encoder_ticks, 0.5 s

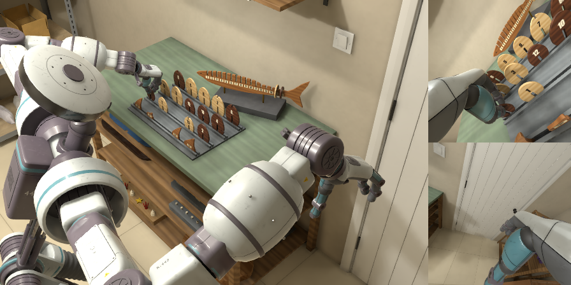R joints 33 109 20 99 105 -74 15, 616 -560 516, 0 0 -100, 100 0 0, 119, tips 21 -14 152, 30 130 154, 6 130 155. L joints 93 105 -82 121 43 -51 50, 523 672 94, -2 29 -96, -96 -27 -6, 1, tips 22 -46 153, 30 -67 154, 5 -67 154. Torso joints 422. Base. Camera 57 -1144 1360, 29 70 -65, 91 -41 -3
2423,3292,2274,3169,3237,1205,2220,119,21,-14,152,30,130,154,6,130,155,3101,3240,1114,3421,2535,1467,2613,1,22,-46,153,30,-67,154,5,-67,154,422,0,0,2048

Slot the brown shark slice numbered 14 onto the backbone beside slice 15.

2423,3292,2275,3169,3237,1205,2221,119,21,-14,152,30,130,154,6,130,155,3133,3186,1229,3413,2652,1372,2488,0,24,-61,147,29,-59,151,6,-62,152,422,0,0,2048
